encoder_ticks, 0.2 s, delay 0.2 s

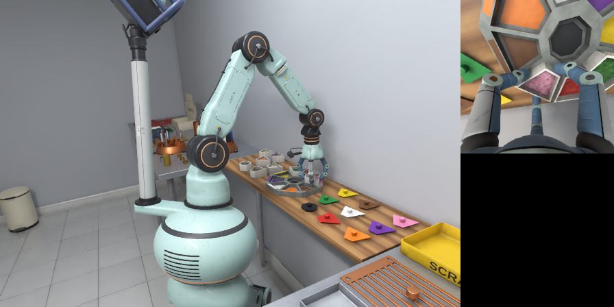R joints 45 20 118 12 35 -56, 278 -303 40, 0 -1 -100, 100 2 0, 52, tips 0 -23 146, 35 19 146, -35 19 146. Torso joints 217. Camera -854 -420 512, 88 36 -29, 36 -93 -9
2563,2280,3389,2189,2444,1408,52,0,-23,146,35,19,146,-35,19,146,217

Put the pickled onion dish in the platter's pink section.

2563,2280,3388,2189,2445,1408,87,0,-47,147,47,27,146,-48,27,147,217
